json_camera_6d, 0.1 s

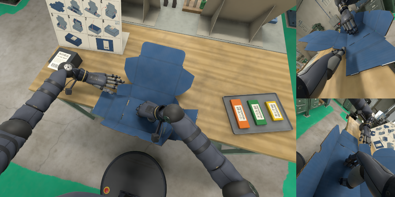R -9 96 675, 0 38 92, -88 -44 19, 42, tips 15 18 124, 21 74 126, 4 76 125, -12 76 122, -28 78 109. L -223 -47 767, 27 39 88, -96 4 27, 29, tips 56 -104 74, 26 -142 99, 4 -153 101, -17 -145 97, -40 -122 86. Base. Camera 1527, -1 -39 -92
{"right": {"position": [-0.009, 0.096, 0.675], "rotation": [-0.479, 0.811, -0.336, -0.878, -0.441, 0.187], "gripper": 0.042, "thumb": [0.015, 0.018, 0.124], "index": [0.021, 0.074, 0.126], "middle": [0.004, 0.076, 0.125], "ring": [-0.012, 0.076, 0.122], "little": [-0.028, 0.078, 0.109]}, "left": {"position": [-0.223, -0.047, 0.767], "rotation": [-0.071, 0.920, -0.386, -0.961, 0.041, 0.274], "gripper": 0.029, "thumb": [0.056, -0.104, 0.074], "index": [0.026, -0.142, 0.099], "middle": [0.004, -0.153, 0.101], "ring": [-0.017, -0.145, 0.097], "little": [-0.040, -0.122, 0.086]}, "base": [0.000, 0.000, 0.000]}

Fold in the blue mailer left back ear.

{"right": {"position": [-0.008, 0.100, 0.683], "rotation": [-0.479, 0.810, -0.339, -0.878, -0.440, 0.189], "gripper": 0.041, "thumb": [0.015, 0.021, 0.124], "index": [0.021, 0.076, 0.126], "middle": [0.004, 0.076, 0.125], "ring": [-0.012, 0.076, 0.122], "little": [-0.028, 0.078, 0.110]}, "left": {"position": [-0.217, -0.030, 0.743], "rotation": [-0.040, 0.921, -0.388, -0.962, 0.070, 0.265], "gripper": 0.028, "thumb": [0.056, -0.104, 0.074], "index": [0.027, -0.144, 0.096], "middle": [0.004, -0.153, 0.102], "ring": [-0.017, -0.145, 0.098], "little": [-0.040, -0.122, 0.086]}, "base": [0.000, 0.000, 0.000]}
